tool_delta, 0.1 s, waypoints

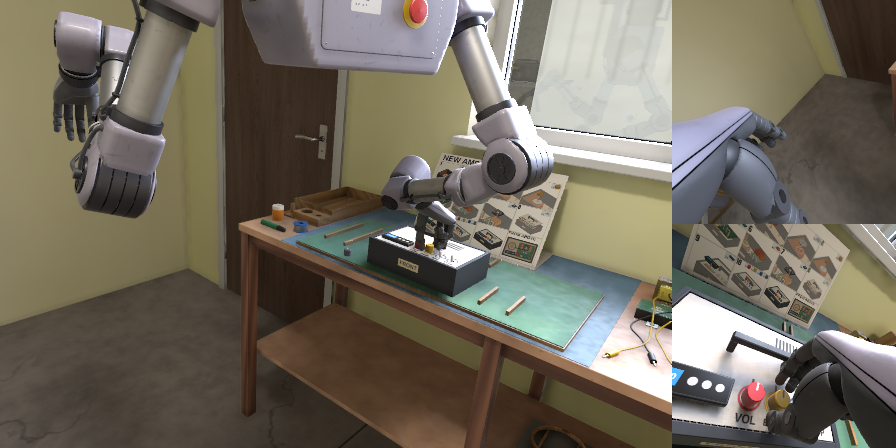R 272 428 1127, -1 100 1, 88 0 47, 31, tips 15 24 124, 22 70 126, 5 69 125, -11 40 66, -27 38 59. L -493 182 963, 0 100 0, 56 0 -83, 96, tips 15 12 123, 26 -105 124, 5 -106 125, -16 -106 122, -40 -102 103. Base. Camera 536, 2 32 95, 100 -7 0

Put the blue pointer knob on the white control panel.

R505502480500500500501t500500500i500500500m500500500r500500500l500500499 L499500500t500500500i500500500m500500500 B500500500
